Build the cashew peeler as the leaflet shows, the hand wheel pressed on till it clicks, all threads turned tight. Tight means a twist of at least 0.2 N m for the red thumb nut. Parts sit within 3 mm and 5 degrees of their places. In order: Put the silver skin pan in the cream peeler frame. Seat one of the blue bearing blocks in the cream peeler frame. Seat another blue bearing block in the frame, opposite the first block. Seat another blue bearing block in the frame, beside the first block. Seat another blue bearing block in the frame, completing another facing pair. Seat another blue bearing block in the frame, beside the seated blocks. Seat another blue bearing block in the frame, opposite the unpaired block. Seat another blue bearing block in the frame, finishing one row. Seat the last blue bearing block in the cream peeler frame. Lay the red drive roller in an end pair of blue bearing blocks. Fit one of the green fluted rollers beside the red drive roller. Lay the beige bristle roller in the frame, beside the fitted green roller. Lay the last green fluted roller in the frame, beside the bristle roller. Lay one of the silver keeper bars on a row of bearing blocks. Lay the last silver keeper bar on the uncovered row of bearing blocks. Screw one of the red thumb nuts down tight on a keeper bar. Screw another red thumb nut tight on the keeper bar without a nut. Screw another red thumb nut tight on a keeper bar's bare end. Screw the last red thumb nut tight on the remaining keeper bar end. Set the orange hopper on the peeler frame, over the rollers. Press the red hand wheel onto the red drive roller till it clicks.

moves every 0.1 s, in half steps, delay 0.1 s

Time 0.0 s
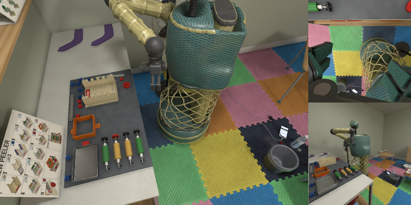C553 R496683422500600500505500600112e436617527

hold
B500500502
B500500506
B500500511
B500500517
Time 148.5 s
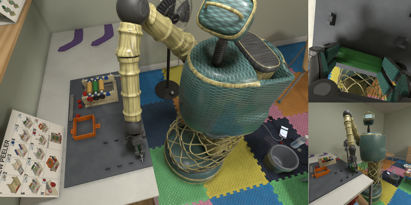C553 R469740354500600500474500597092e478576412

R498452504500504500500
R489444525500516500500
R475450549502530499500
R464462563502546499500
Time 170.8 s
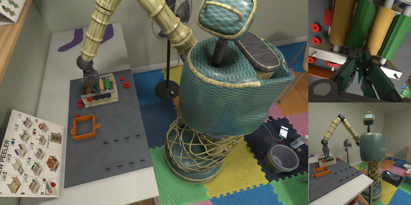C553 R396720442500600499597501526012e468569468

R500500500
R500496500
R500480500
R500468500
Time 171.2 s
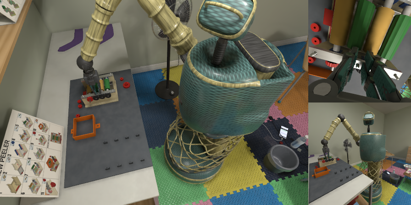C553 R396720442500600498597501526018e468569468

R502476499
hold
hold
hold
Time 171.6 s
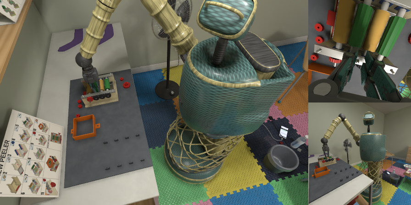C553 R396716442500600498597501526018e471567469

R489488499501488502520
R476480496501474502500
R472484497500456500500e487514541
R473492499500444500500e479522556
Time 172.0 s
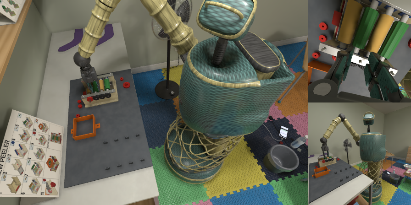C553 R394713441499600499594501535038e471567471

R473496499500438500500
R473496496500436500500
R475496495500436500500
R475496498500436500500
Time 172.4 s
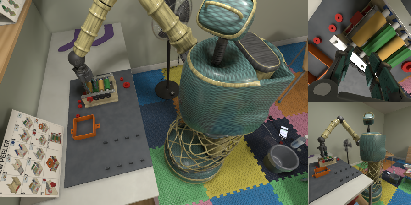C553 R387712441500600499564500577038e465574484

R473498499500436500500e477534550
R472498497498436501500
R473500496498438501500
R473498496500438500500
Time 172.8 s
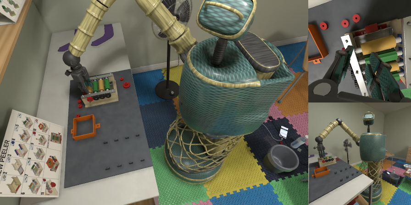C553 R382711440501600499525500597038e461580493

R473500496501436502500e478536536
R473500496500436503500
R473500499498436501500
R475498498500436500500
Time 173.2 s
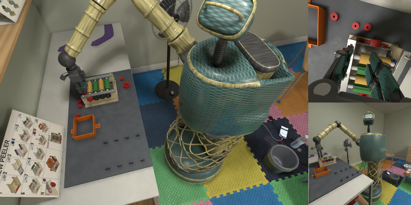C553 R375711439500600500471500596038e455589502

R473500496500438500500
R473502496498438501500e479538525
R475504498498436501500e479540528
R475502498498436501500e481538521
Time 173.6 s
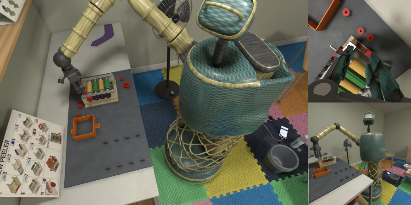C553 R369711439501600500429500571038e450597507

R473502496500436500500e481536515
R475504495501436502500e480536514
R475508498500438503500
R476512499498438501500
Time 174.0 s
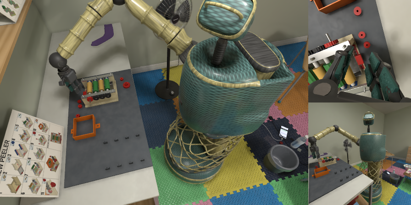C553 R364712438500600501406500534038e447604509

R476512496498436501500
R479516497500438500500
R486522499500446500500
R492522499498458501500e488530510
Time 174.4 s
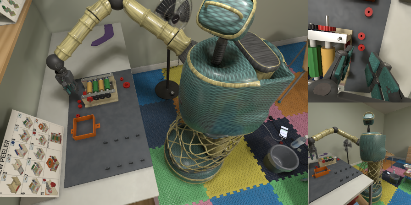C553 R358716438500600501402501482038e442612511

R497514500498476501500e493520511
R499504498
hold
hold
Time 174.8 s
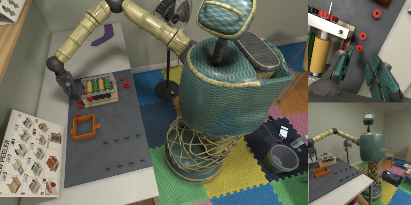C553 R357718438500600500406500467038e441615512

R500518500
R500538500
R502562499
R500574497e481534492
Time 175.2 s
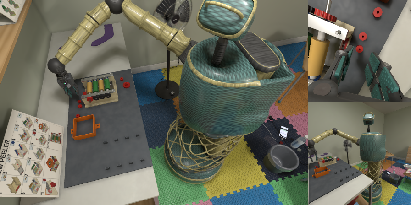C553 R357723438500600500406500467038e440617511

R502576499e481536492
R500568500e484532493
R502552499e486526493
R502536499e491518495
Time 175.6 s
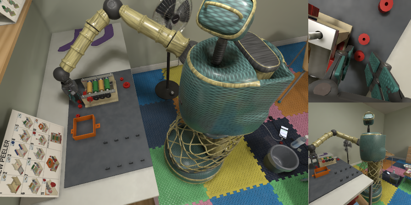C553 R357739437500600500406500467038e436624509

R501518502e496508498
Re498502501
hold
hold
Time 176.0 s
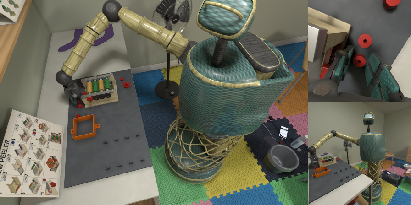C553 R357744437500600500406500467038e434626509

R502500499500500500474
hold
hold
hold
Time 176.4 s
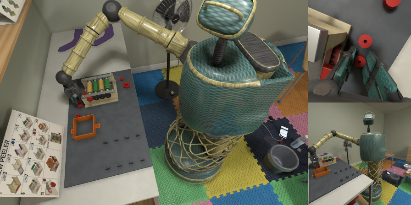C553 R357744437500600500406500467023e434626509

R500496500
R500476500
R501452502500498500500
R505428512501494502500e522470521
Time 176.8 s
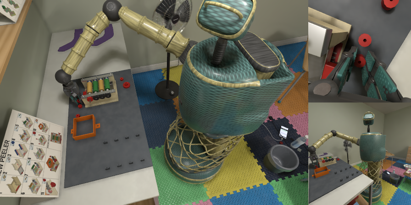C553 R357741438500600500406500467022e435625509

R509416524500490500500e531466534
R515414540500490500500e537466545
R517422556502490499500e543470555
R520434569500488497500e545480564
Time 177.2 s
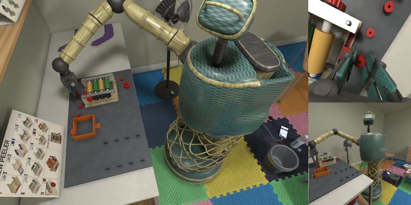C553 R360723445499600500408499461022e442618517

R522448578500488497500e547488567
R522462575502490499500e544494563
R520474566502492499500
R514490548502494499500
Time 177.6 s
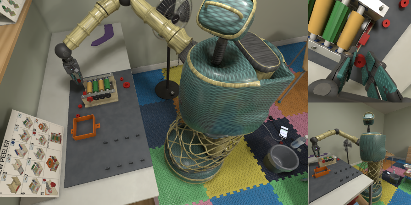C553 R364711463499600500412500453022e454614534

R510506531
R504508515500498500500
hold
hold
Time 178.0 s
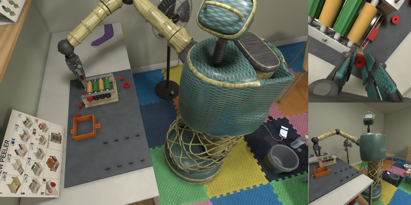C553 R366713467500600500413500451022e456615537

hold
R500500500
R498504504
R496506508
R496506508
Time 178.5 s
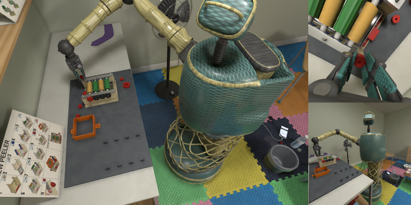C553 R365713467500600500413500451022e456616537

R498504507
R498504507
R497504505
R498506501
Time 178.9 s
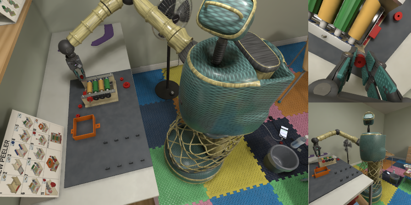C553 R365714469500600500413500451022e456616538

R502508499
R502508499
R500508497
R500508497
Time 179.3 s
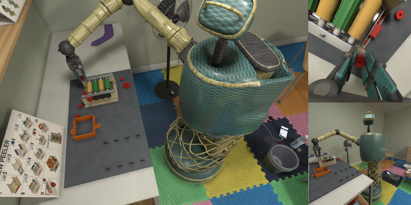C553 R364716470500600500413500451022e455617538

R502508499
R500506500
R500506500
R502506499
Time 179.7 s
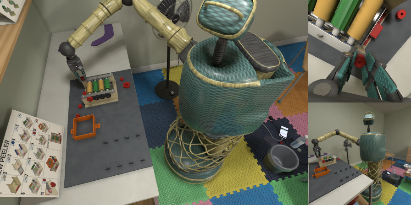C553 R364718470500600500413500451022e455618538

R502506499
hold
hold
R500502500500544500500e499492493
R500500500502590499500
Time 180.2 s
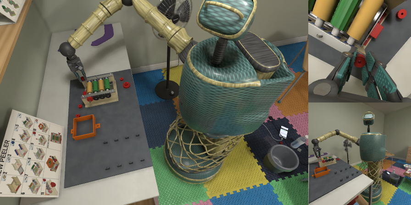C553 R364718470500600500411500455022e455617537

R500500500502606499500e501470476
R499500498502608499500
R500500500502608499500e499466467
R499500498502608499500
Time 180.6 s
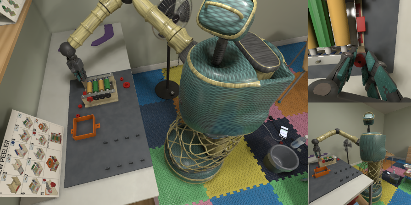C553 R364718470499600500406500533022e455610531

R499500498502608499500e498464463
R499500498502608499500
R499500498502610499500
R499500498500612497500e498460447
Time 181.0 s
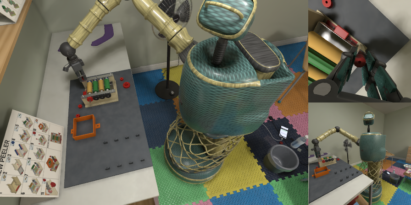C553 R364718470499600500451500587022e455603525

R499500498500614497500
R499500498502616499500e499462439
R500500497502616499500
R499500498502616499500
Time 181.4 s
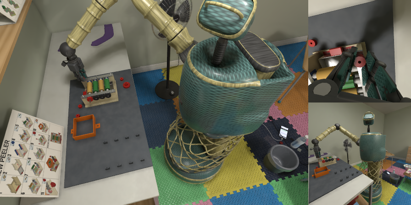C553 R364719470500600500535500594022e455594512

R499500498502618499500e497464420
R499500498502618499500
R499500498502616499500
R499498498502616499500e497476412
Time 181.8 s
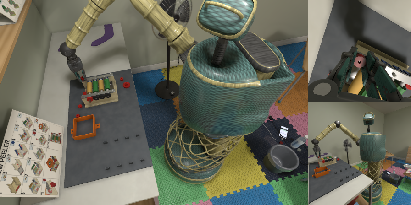C553 R364719470500600500595500531022e455586496

R499498498502618499500
R499498498502618499500e496488407
R499498498503602497500
R499498498502558499500
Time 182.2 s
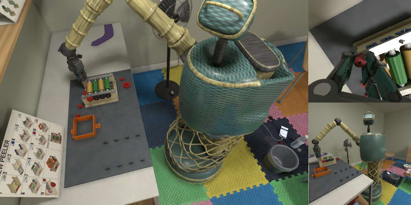C553 R364719470499600499583500445022e455582477

hold
hold
R499498498500450500510e499504542
R499498498500400500507
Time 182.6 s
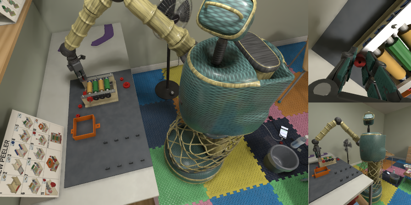C553 R364719470499600500566500425022e455581470

R500500500500380500500e502514591
R502500499500380500500
R500498497500382500500
R502498499500382500500e501528590
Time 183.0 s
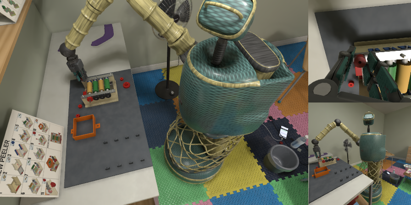C553 R364719470500600500600500498029e455584488

R500500500497384500500
R501502502497384500500
R502502499500382500500e500540575
R500498497500384500500
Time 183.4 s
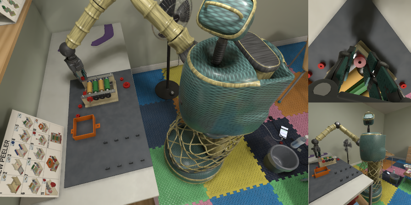C553 R364719470500600500554500584029e455593511

R500498500498386501500
R500500500498388501500e500544560
R502500499500388500500
R502500499500388500500e498544548
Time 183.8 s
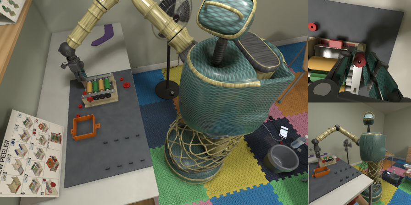C553 R364718470500600500481500598029e455600521

R500500497500390500500
R500500500498394501500
R500500500498394501500e499540537
R502500499500394500500
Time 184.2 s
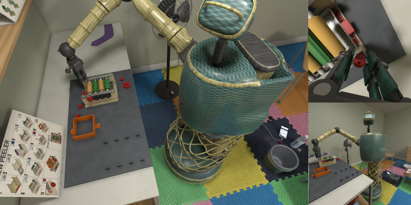C553 R364718470500600500409500542029e455611532

R502500499500394500500e497536528
R500498497500394500500
R502500499500406500500
R502500499500448500500
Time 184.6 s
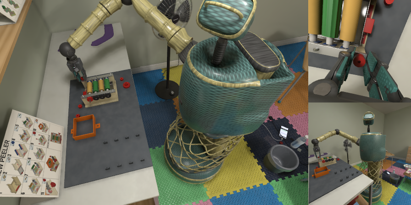C553 R364719470500600501404500473029e454616536

R502500499499484498500
Re501510507
hold
hold
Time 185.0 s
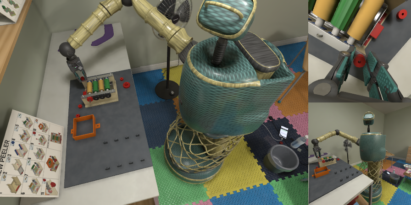C553 R364718470500600500413500450029e454619538

R500498497501546502470
R500498497501592502500
R500498497500606500500e502470477
R500498500500606500500
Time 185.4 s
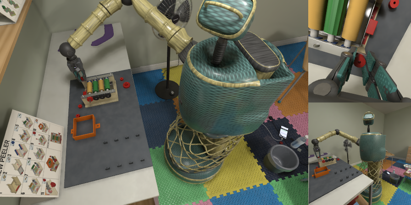C553 R364719470500600500400500493022e455614534

R500498500502606499500e500466472
R499498498502608499500
R499498498502608499500e501462463
R499498498502610499500
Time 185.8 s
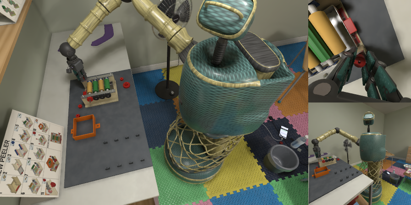C553 R364719470500600500427500568022e455606527

R500498500502612499500e500460456
R500498497502612499500
R500498497502612499500e501458445
R500498497502614499500
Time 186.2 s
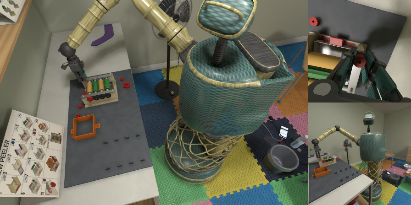C553 R364719470500600500492500600022e455599520

R500498497502616499500e499460433
R499498498502618499500
R499498498502618499500
R499498498502616499500e498466419
